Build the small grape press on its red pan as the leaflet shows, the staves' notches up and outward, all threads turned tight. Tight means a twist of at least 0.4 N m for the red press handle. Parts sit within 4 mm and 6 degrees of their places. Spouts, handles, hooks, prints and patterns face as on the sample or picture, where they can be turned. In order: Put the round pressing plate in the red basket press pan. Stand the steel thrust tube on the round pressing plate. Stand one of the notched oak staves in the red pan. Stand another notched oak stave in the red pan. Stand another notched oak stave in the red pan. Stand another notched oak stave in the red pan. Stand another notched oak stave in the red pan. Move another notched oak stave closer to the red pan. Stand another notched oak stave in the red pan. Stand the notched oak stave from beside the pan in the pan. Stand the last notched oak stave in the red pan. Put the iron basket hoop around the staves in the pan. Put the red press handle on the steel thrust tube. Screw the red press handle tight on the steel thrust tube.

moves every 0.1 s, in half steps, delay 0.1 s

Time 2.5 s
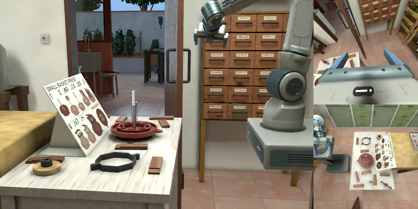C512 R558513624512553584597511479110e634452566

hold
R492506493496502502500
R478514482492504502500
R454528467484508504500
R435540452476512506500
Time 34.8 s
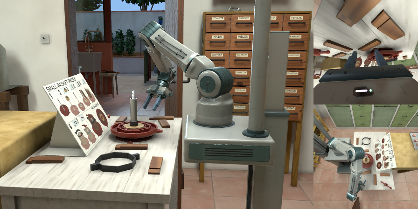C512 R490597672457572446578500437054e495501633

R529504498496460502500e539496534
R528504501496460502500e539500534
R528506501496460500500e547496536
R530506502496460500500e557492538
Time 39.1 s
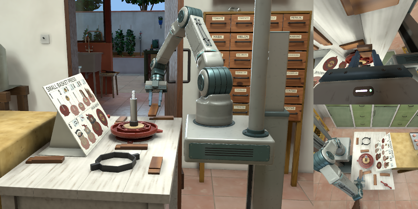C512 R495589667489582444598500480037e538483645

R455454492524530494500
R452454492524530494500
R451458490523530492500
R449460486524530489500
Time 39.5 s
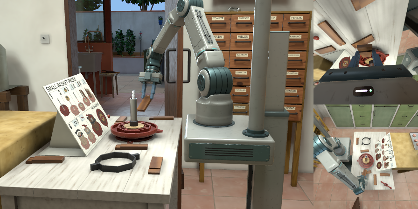C512 R486580665483591462591500458037e537472633

R448464483523530488500
R449464482522530486500
R448468480520530487500
R450470479519530485500
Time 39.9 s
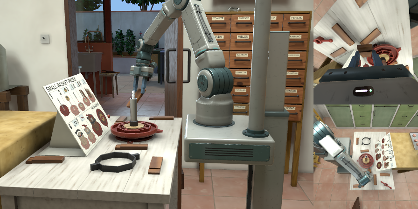C512 R476573662486597481580499440037e532465620

R450474475519530485500
R451476472520530482500
R451480468519530481500
R451482465516530480500
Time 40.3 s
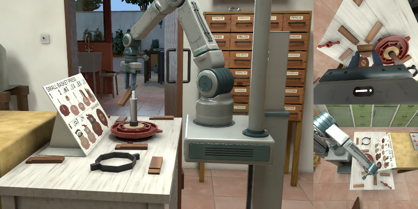C512 R466568657496600496565500424037e526462609

R455486463515530481500
R458488459514530479500
R458492457513530477500
R459496454513530477500
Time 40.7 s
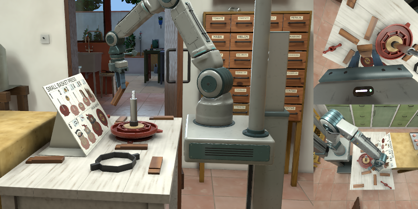C512 R456565648512599506548500412037e517464603

R464498451510530476500
R469500446510530476500
R474506444509530475500
R480512442506530474500
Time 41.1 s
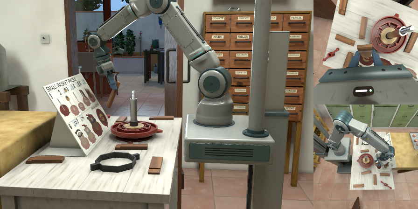C512 R449565638530595509529500404037e505469598

R489518442504530473500
R495522441504530473500
R506526444502528474500
R518530449502528474500
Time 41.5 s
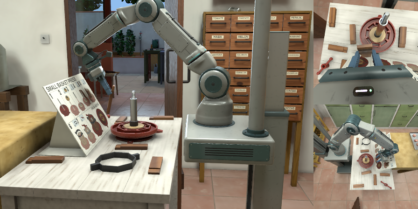C512 R447569626550587504508500400037e493477595

R529534457500528475500
R532536462499524478500
R534530475499516485500
R534522486498508492500
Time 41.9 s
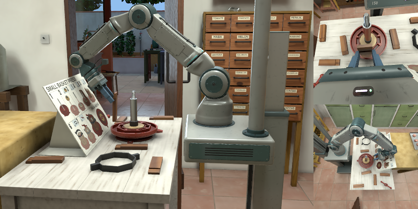C512 R453576617564577494490501400037e487483594

R522512495
hold
hold
R500498500
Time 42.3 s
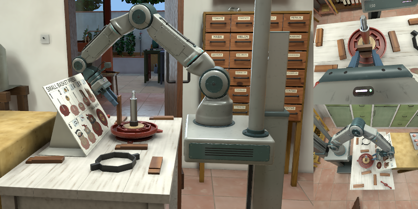C512 R457578616565575492488500401037e487483594

hold
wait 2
R502500499
R506502499
R510506497500502500500
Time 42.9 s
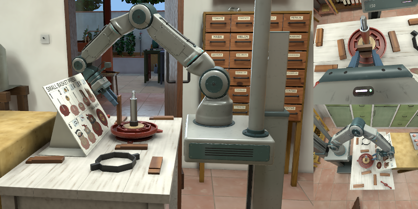C512 R457578616565575492488500401037e487483594

R510508497
R505508497
R502510499
R502512499
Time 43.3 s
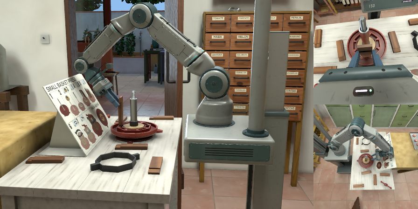C512 R459579616565575491487500401037e487483594

R500512500
R500510500
R501512502
R501512502500500500500
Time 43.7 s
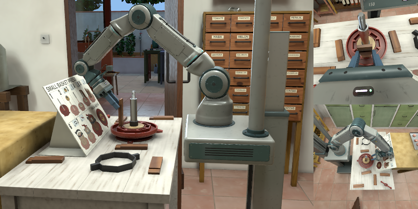C512 R459581615565575491487500401037e487484594

R500512500
R498508501
hold
hold
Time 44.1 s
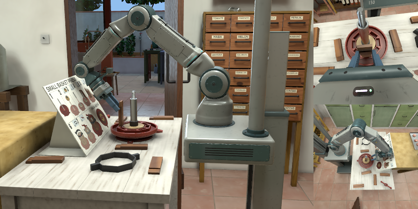C512 R459584615565575491487500401037e486485594

hold
R500500500500500500510
R500500500500500500504
hold
